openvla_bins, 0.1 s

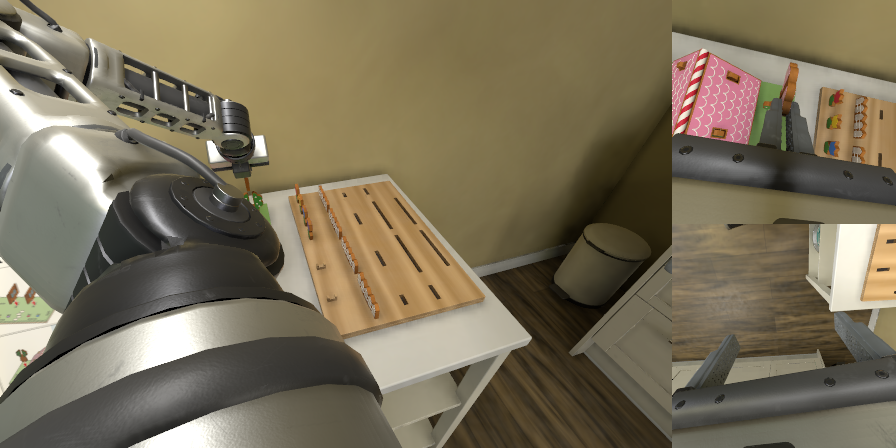R 305 62 196, 0 78 63, -44 -57 70, 110. L -211 -122 687, -19 18 97, 96 -17 22, 7. Base. Head 64 39. Camera 519, 0 -78 -63

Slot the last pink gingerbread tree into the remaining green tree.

128 128 128 128 128 128 255 128 129 129 128 128 128 1 128 128 128 128 128
